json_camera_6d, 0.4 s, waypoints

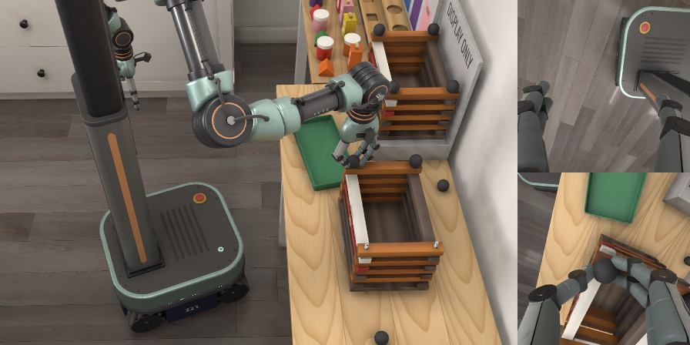R 218 -29 1408, -1 64 77, 88 -36 30, 18, tips 0 -18 145, 12 17 146, -12 17 146. L -417 -267 1993, -1 64 77, 36 72 -59, 126, tips 0 75 145, 12 -74 147, -12 -74 147. Base. Camera 2044, 1 -64 -77
{"right": {"position": [0.218, -0.029, 1.408], "rotation": [-0.473, -0.681, 0.558, 0.881, -0.362, 0.305], "gripper": 0.018, "thumb": [0.000, -0.018, 0.145], "index": [0.012, 0.017, 0.146], "middle": [-0.012, 0.017, 0.146]}, "left": {"position": [-0.417, -0.267, 1.993], "rotation": [0.931, -0.275, 0.238, 0.364, 0.720, -0.591], "gripper": 0.126, "thumb": [0.000, 0.075, 0.145], "index": [0.012, -0.074, 0.147], "middle": [-0.012, -0.074, 0.147]}, "base": [0.000, 0.000, 0.000]}

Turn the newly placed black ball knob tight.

{"right": {"position": [0.218, -0.030, 1.408], "rotation": [0.438, -0.689, 0.578, 0.899, 0.343, -0.272], "gripper": 0.003, "thumb": [0.000, 0.011, 0.130], "index": [0.012, -0.006, 0.136], "middle": [-0.012, -0.005, 0.137]}, "left": {"position": [-0.417, -0.267, 1.993], "rotation": [0.931, -0.276, 0.238, 0.364, 0.719, -0.592], "gripper": 0.126, "thumb": [0.000, 0.075, 0.145], "index": [0.012, -0.074, 0.147], "middle": [-0.012, -0.074, 0.147]}, "base": [0.000, 0.000, 0.000]}
